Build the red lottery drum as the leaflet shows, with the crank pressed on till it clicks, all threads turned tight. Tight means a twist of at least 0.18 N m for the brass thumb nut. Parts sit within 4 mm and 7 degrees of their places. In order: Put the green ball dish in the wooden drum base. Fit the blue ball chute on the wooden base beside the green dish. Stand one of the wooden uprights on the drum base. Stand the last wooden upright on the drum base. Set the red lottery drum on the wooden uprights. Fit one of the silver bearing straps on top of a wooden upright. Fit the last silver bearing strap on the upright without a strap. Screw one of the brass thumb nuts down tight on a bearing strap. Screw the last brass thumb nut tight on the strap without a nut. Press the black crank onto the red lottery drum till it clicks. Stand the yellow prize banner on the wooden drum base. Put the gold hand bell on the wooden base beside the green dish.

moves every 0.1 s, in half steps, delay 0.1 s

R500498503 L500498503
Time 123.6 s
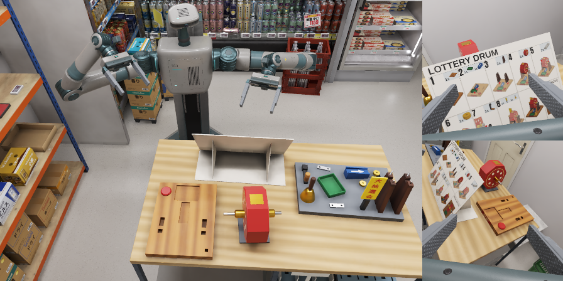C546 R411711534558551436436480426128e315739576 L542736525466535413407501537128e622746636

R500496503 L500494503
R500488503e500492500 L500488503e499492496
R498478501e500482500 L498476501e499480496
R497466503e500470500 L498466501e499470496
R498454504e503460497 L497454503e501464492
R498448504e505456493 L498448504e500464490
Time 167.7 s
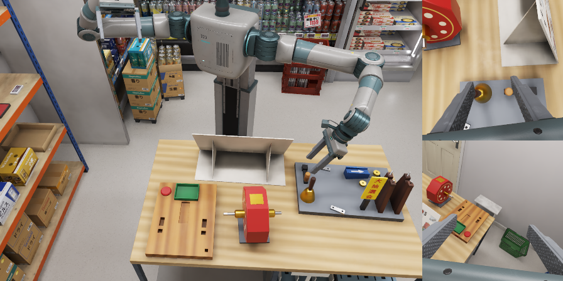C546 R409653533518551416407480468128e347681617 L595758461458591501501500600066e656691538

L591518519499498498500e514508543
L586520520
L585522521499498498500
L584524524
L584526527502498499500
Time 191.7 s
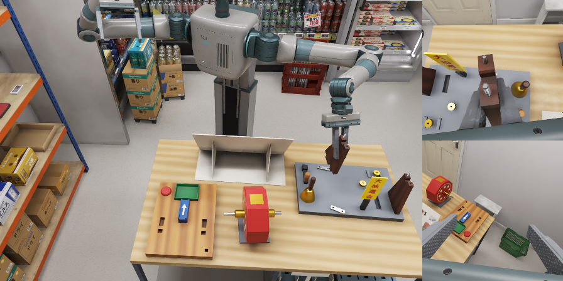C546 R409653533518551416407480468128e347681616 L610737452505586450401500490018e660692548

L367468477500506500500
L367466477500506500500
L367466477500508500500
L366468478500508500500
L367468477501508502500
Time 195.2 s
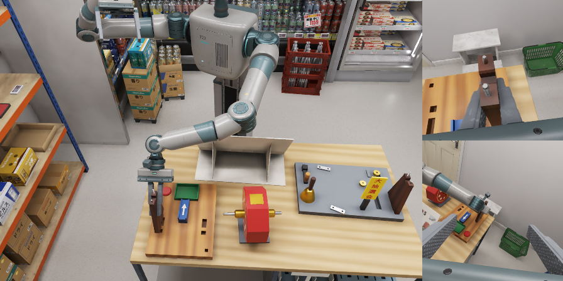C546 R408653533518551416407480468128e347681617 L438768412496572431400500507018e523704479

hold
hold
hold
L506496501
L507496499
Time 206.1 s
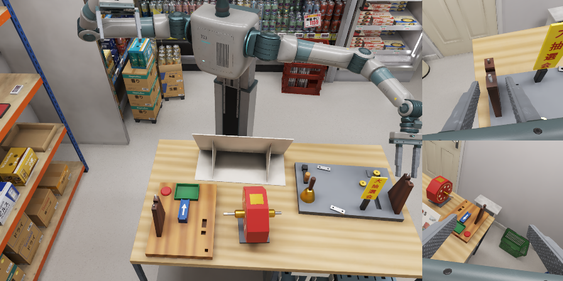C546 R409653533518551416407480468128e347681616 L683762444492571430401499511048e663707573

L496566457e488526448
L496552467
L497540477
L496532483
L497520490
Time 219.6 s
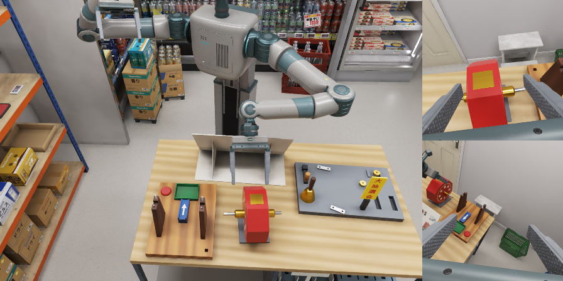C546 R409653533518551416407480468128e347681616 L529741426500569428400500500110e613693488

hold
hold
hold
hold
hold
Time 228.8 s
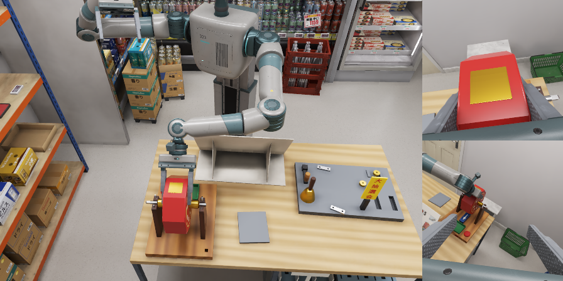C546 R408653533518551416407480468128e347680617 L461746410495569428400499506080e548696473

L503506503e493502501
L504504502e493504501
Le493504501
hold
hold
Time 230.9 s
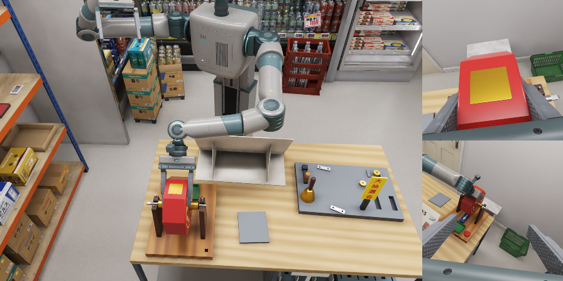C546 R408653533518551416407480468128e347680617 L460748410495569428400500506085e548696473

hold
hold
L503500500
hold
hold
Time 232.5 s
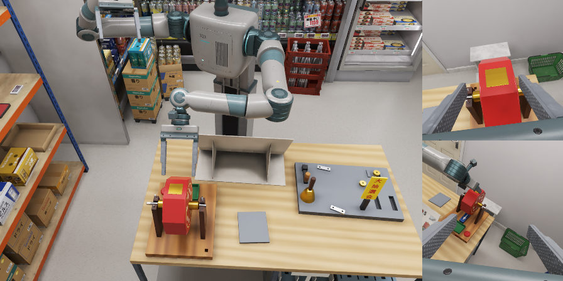C546 R408653533518551416407480468128e346680617 L465723426495568427400499507094e554684472

L633506507503510500500
L638510508503510500500
L638512508504510499500
L636512508503512497500e645510541
L634516506503510497500e648508551
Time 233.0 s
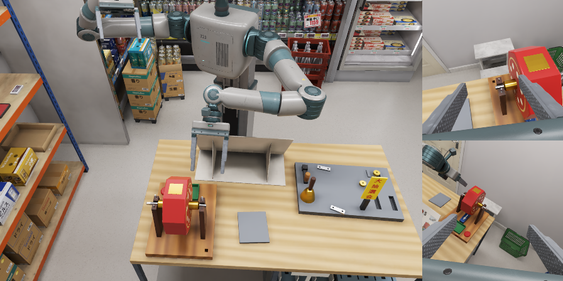C546 R409653533518551416407480468128e347680617 L495724428488570429401499515094e590685477

L636518505502510499494e643510561
L636520502503508500500e637514569
L636520499503508500500e632508578
L635522498502508499500
L634526496502508499500
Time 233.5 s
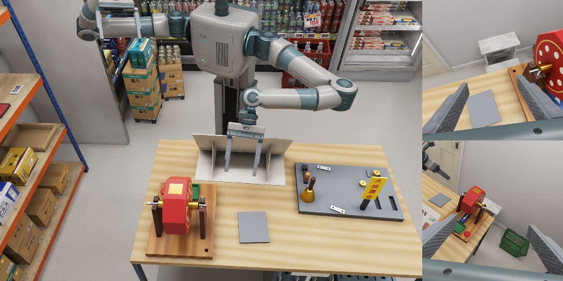C546 R409653533518551416407480468128e346680617 L524729428484571432403499522088e621687493

L633526494500506500500
L633530492500506500500
L635530490500506500500
L633532489
L632534490500506500500
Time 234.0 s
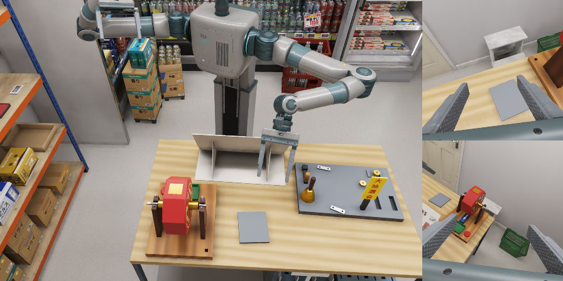C546 R409653533518551416407480468128e347681617 L550735426481571433404499527088e639689510

L629538493
L630542497500506500500
L628546501497506500500
L624554506497506500500e541494578
L618558512497506500500e534496570
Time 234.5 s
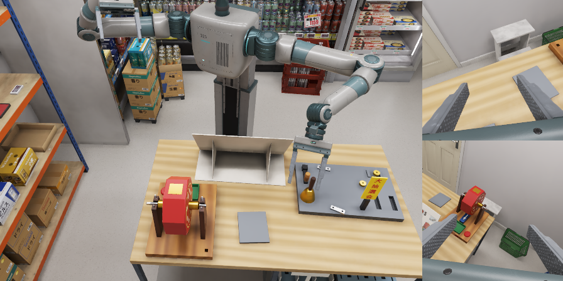C546 R409653533518551416407480468128e347681617 L578744424478571434405499531088e652688530

L604558516496506501500
L591554516496506501500
L579556521
L570554522497504500500
L564554525497506500500
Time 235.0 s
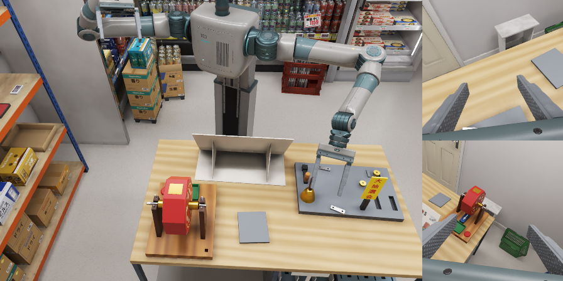C546 R409653533518551416407480468128e347681617 L600756427474569433407500536088e658686543

L563556526496506501500
L558558527497506503500
L555560530497504503500e503498510
L552560532496504501500
L551562533496504501500
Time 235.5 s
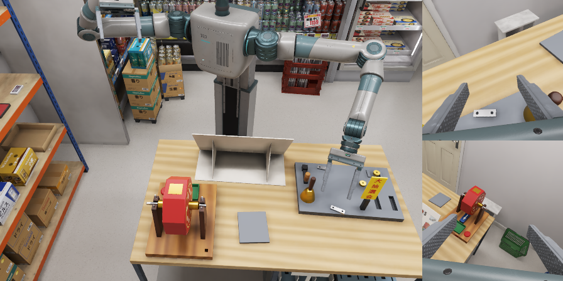C546 R409653533518551416407480468128e347681617 L614769432470568433408499540088e659684548

L545558533496504501500
Re500500500 L541552528496504501500e508554532
L534548529496504501500e508562535
L529544526496504501500e505560532
L521536522497504500500e503552526
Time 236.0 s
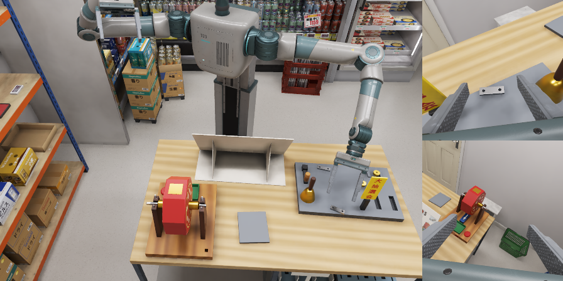C546 R409653533518551416407480468128e347681617 L623782438468565431409499542088e661692554

hold
hold
hold
hold
hold
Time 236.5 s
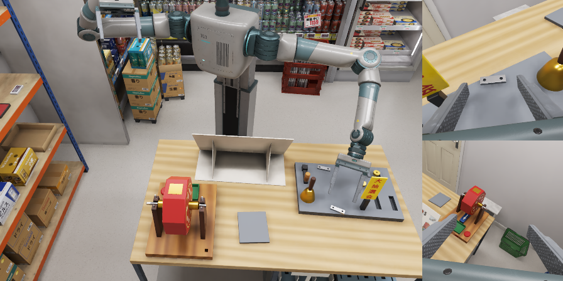C546 R409653533518551416407480468128e347681617 L626787440467564431410500544088e662698558

hold
hold
L498498504
hold
hold
L497496503
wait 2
L494508487500504500500
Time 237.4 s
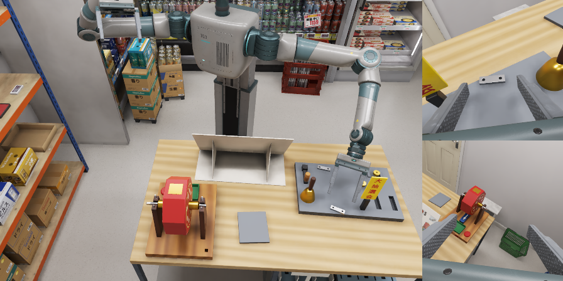C546 R409653533518551416407480468128e347681617 L626787441467564431410500544088e662698558

L487520472500508500500
L483530460500508500500
L481532458500506500500
L483526467500504500500
L485518476e487506459
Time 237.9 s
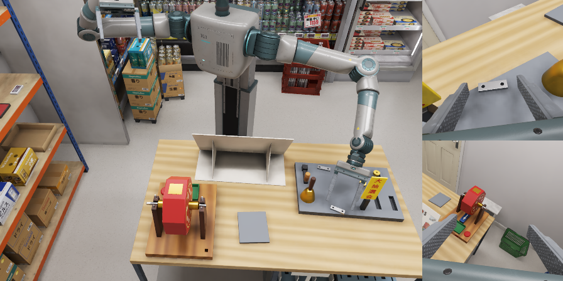C546 R409653532518551416407480468128e347681617 L622793433463564433412500548088e659706550

L490512485e489484455
L494508492e492480465
Le495486478
hold
hold
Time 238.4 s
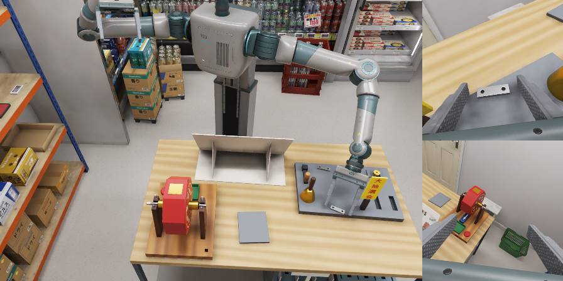C546 R409653533518551416407480468128e347681617 L621795430463564433412500548088e658704545

hold
L500496503500500500460
L500496503500500500460
L500496503500500500460
L500496503500500500490
L500496503500500500490
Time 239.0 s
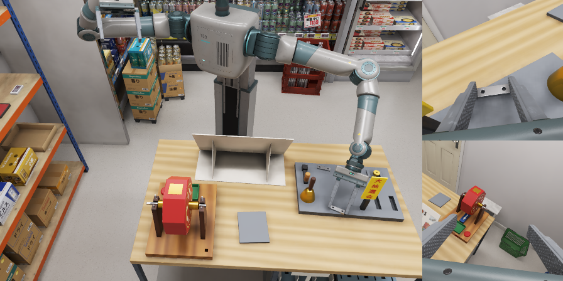C546 R409653533518551416407480468128e347681617 L621795430463564433412500548057e657703545

L500496503500500500490
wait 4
L497474503
L493450501
L479428497500504500500
L463416496500506500500
L443410490498508501500
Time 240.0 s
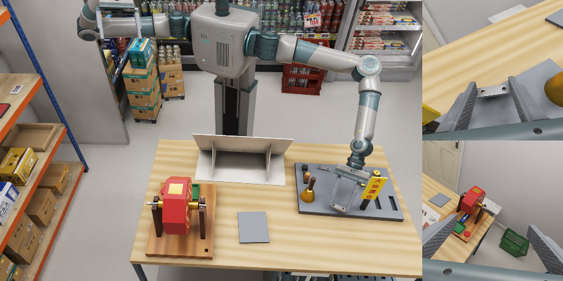C546 R409653533518551416407480468128e347681617 L620789430463565434413499549057e658698545

L418408485497512500500e496454480
Re500500500 L398410480497516500500e490462472
L388412478498518501500
L384418482498518501500
L380422483498520501500
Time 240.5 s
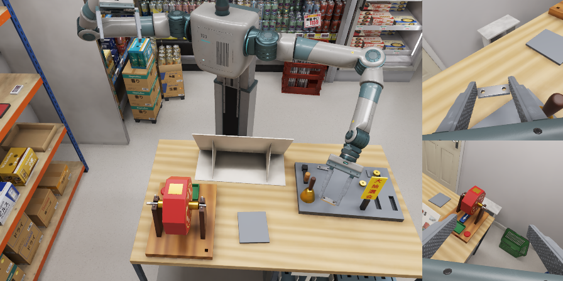C546 R409653533518551416407480468128e347681617 L603771426457564437417500556057e657687541

L374430485500524500500
L371438485500526500500
L365448487500530500500
L363458488502534499500
L360466491500536497500
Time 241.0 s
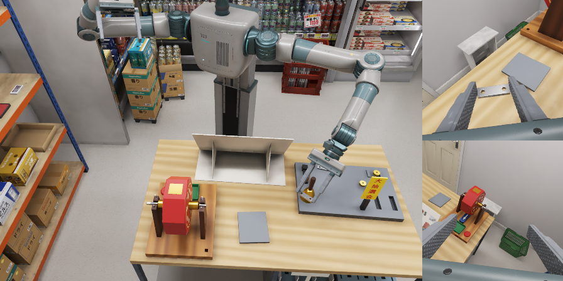C546 R409653533518551416407480468128e347681617 L573756422445565447430500572057e651689527

L359470492500536497500
L359472492499536498500
L360472493500536500500
L360472493500536500500
L360472493500536500500
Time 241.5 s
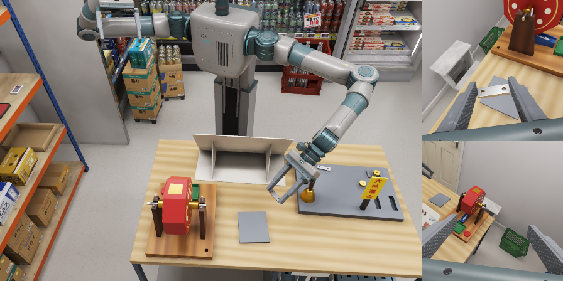C546 R409653533518551416407480468128e347680617 L546751420435566462450500587057e641692513

L360474493500536500500e407514408
L361476495500536500500e403506414
L361476495500534500500e396506417
L363476494498534501500
L363476494498534501500
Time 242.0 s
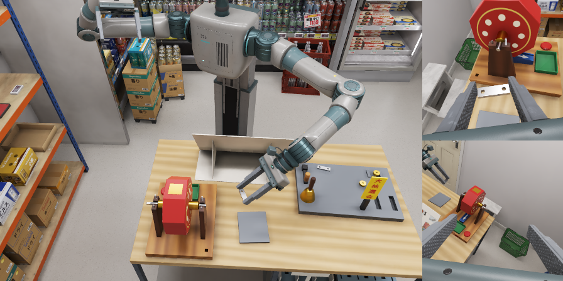C546 R409653533518551416407480468128e347681617 L516746418427566482475500597057e622695494

L363480494498534501500
L371480495498532501500
L388482496498528501500
L418494498498520501500
L448510499500512503500
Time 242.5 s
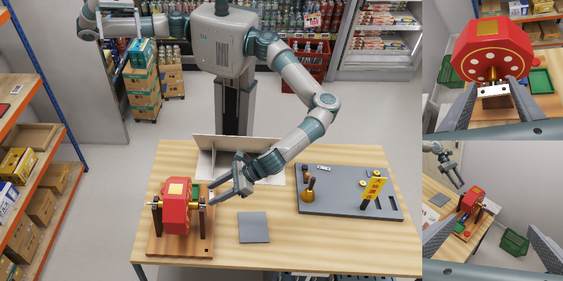C546 R409653533518551416407480468128e347680617 L487742416424565500500500600057e595697480

L474516500500506503500
L491512502
hold
hold
hold
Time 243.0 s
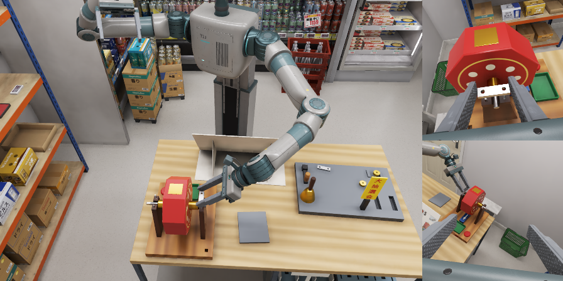C546 R409653533518551416407480468128e347680617 L480744415424564505506500600057e588700477

hold
L501500502
L504502502
L504506502
L503508503
L500510503
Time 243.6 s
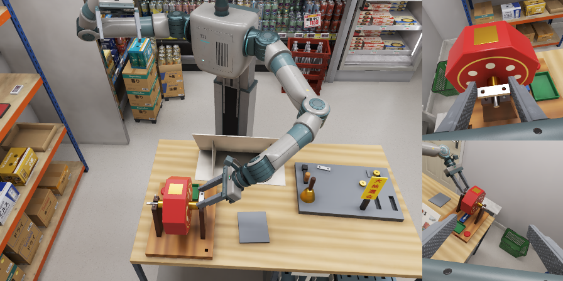C546 R409653533518551416407480468128e347680617 L481745415424565504506500600057e588700477

L500510503
L500510503
L503510503
L503510503
L503510503
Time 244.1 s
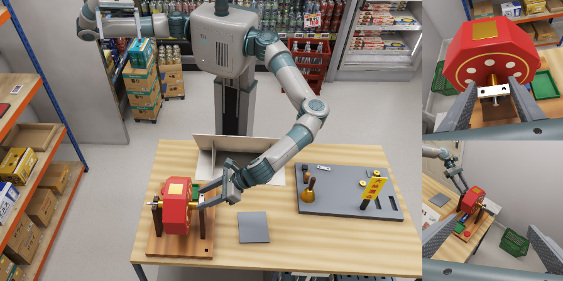C546 R409653533518551416407480468128e347680617 L481748415424565504506500600057e588701477

L500510503
L500510503
L500510503
L500510503
L500510503
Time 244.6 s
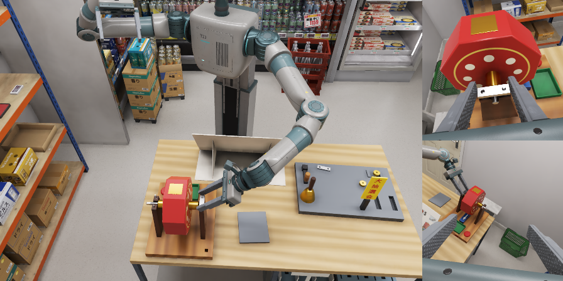C546 R409653533518551416407480468128e347680617 L481751415424564504506500600057e587703478

L501510504
L503508503
L503506503
hold
hold
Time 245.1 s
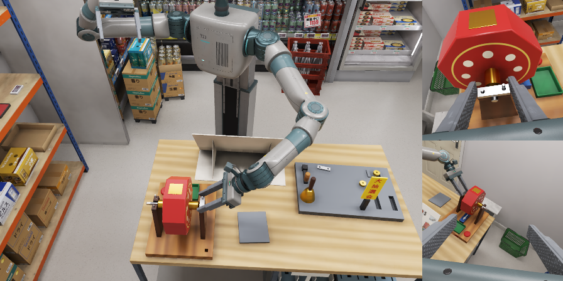C546 R409653533518551416407480468128e347680617 L481753415424564505506500600057e587704478

L500498503502500499515
hold
hold
L501498502
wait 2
L503494503
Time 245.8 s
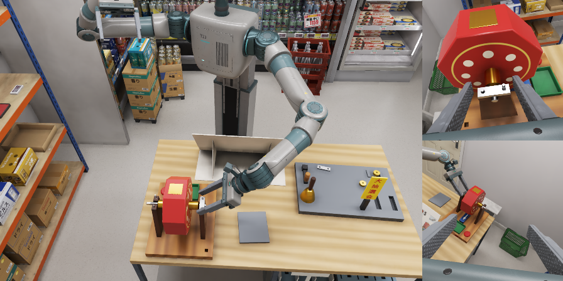C546 R409653533518551416407480468128e347680617 L481753415424565505506499600072e587704478

L513478503
L528458503
L552436504499498498500e538464508
L576428510500494497500e560458516
L600442524501488494500e592458533
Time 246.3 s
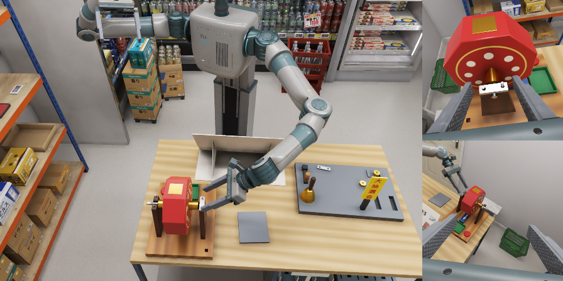C546 R409653533518551416407480468128e347680617 L488744415424565504505500600072e594699479

L617468538504480492500
L624496551507474489500
L627510556508470488500
L626518559508470488500
L626520559508470488500
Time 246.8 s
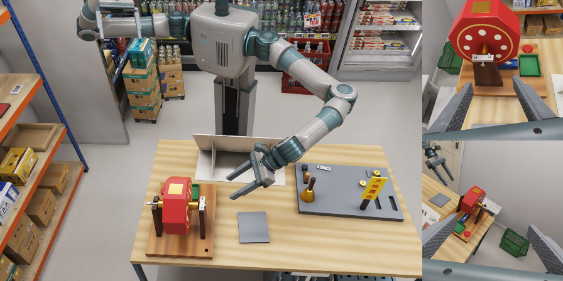C546 R409653533518551416407480468128e347681617 L514743425430571492485496599072e620693493

L625518560507470489500
L626518562507470489516
L625516563507470489500
L625516563507470489500
L623514565505470491500
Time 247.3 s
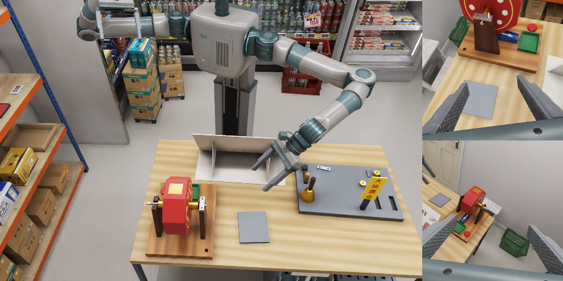C546 R409653533518551416407480468128e347681617 L541747438439577480462494592088e641690513

L623514565505470491500
L623514567506468492500
L621516569506468492500e561486613
L621520571505468493500e553488615
L617524570505468493500e546492612
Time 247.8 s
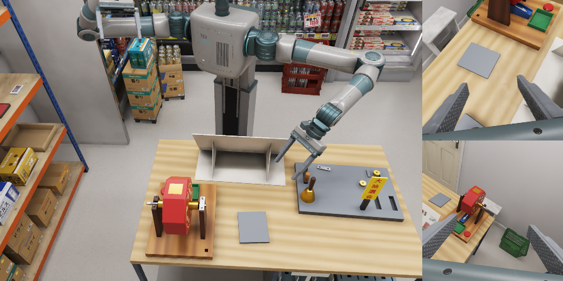C546 R409653533518551416407480468128e347681617 L566750450449581471443493582088e653687533

L607528567505470493500e534488601
L595530562505474493500
L583534556505476493500
L576534551504476492500
L572536550505478493500
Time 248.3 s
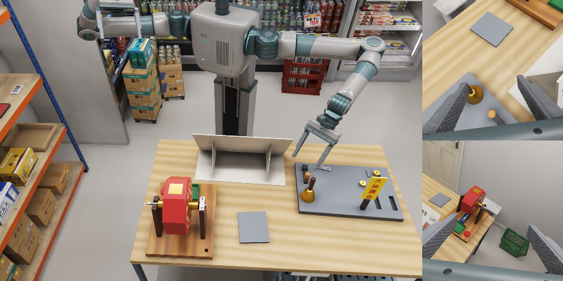C546 R409653533518551416407480468128e346680617 L589758464460584463425494566088e662684558

L569538549506478492500
L568542551506478492500
L566544552505478493500e505492553
L563546552505478493500e504494549
L563548552505478493500e504494549
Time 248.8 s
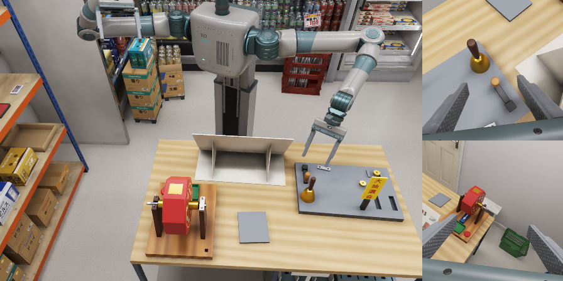C546 R409653533518551416407480468128e346681617 L602766474470587461416496554088e663681568

L562546550504476492500e502494543
L563548552504476492500e500498541
L563548552506478492500
L562546550505478493500
L554542544505482493500
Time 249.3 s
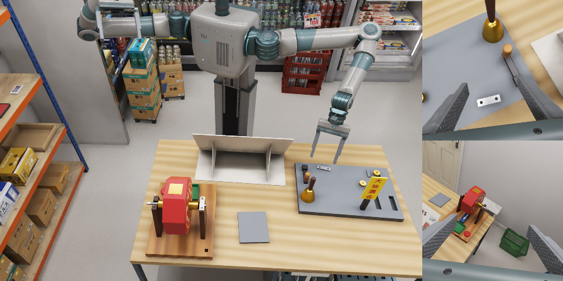C546 R409653533518551416407480468128e347681617 L616777484482590460408499539088e664680579

L543532537503484495500
L526518522
hold
hold
hold
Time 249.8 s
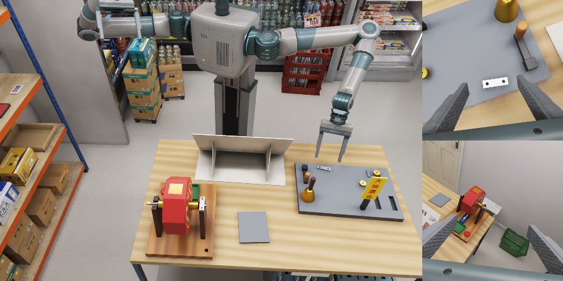C546 R409653533518551416407480468128e347681617 L623782490487591460405500531088e664680584

L496520498
L491540495
L490556490
L491556489500498500500
L494550489
L494540492e501530476
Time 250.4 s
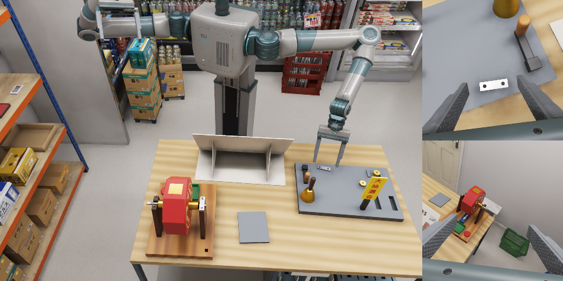C546 R409653533518551416407480468128e347681617 L622791488488591460405501531088e664684578

L497526497
hold
hold
hold
L498496501500500500460
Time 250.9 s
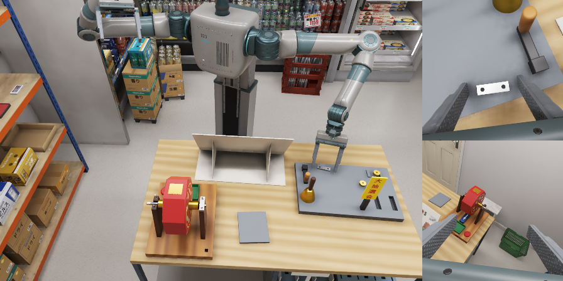C546 R409653533518551416407480468128e347681617 L621797487488591460405500530088e664688575

L498498501500500500460
L500498503500500500460
L500498503500500500460
L501498502500500500490
L501498502500500500490
L501498502500500500490
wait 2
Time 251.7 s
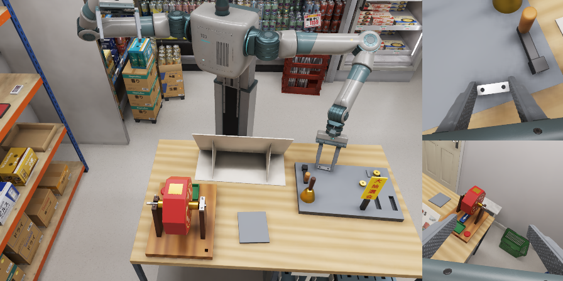C546 R409653533518551416407480468128e347681617 L621796487488591461405500530057e664688575

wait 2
L497476503
L493452498500502500500
L478424489500506500500
L459410479502512499500
L434410464502520499500e497480461
L415418451502524499500e494494435
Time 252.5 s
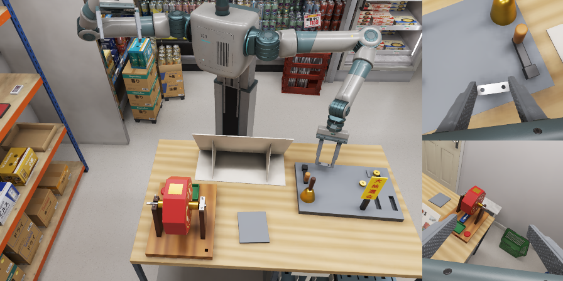C546 R409653533518551416407480468128e347681617 L617784484487591462406501534057e664683574

L403424442502528499500e492506421
L398428439503530500500
L396428440503530500500
L395428441502530499500
L395430444502528499500
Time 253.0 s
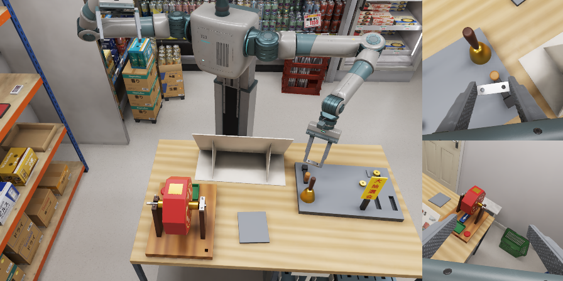C546 R409653533518551416407480468128e347681617 L598770473480592467414500551057e662684559

L392432444502528499500
L390436445502528499500
L387438448502526499500
L384442450502524499500
L382444454500524500500
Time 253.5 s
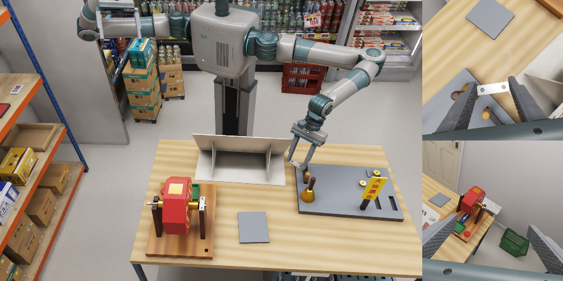C546 R409653533518551416407480468128e347681617 L572755459475593474428500570057e652688530

L379448457500522500500
L377452461500522500500e424504389
Re500500503 L373454462500520500500e415498391
L371456463498518501500e411494397
L371462466498516501500e404494403
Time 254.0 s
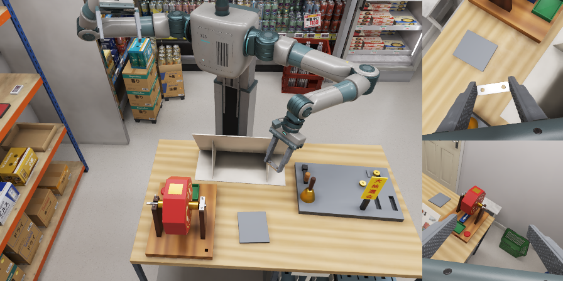C546 R409653533518551416407480468128e347680617 L549745450471593479439500580057e639689511

L371464469498516501500
L369466470498516501500
L369466473498516501500
L369466473498516501500
L369464470497518503500
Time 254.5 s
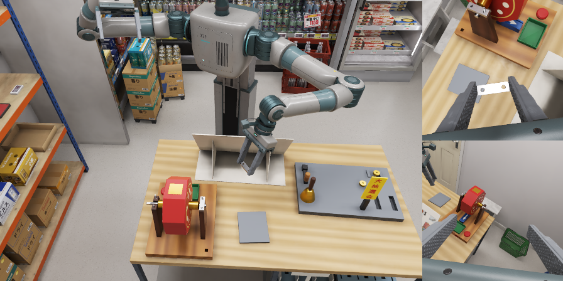C546 R409653533518551416407480468128e346680618 L521738443469593482450499586057e618688491

L371462469497518503500e381482440
L372460468497520503500
L374456469500522503500
L374454466500522503500
L376452465498524504500
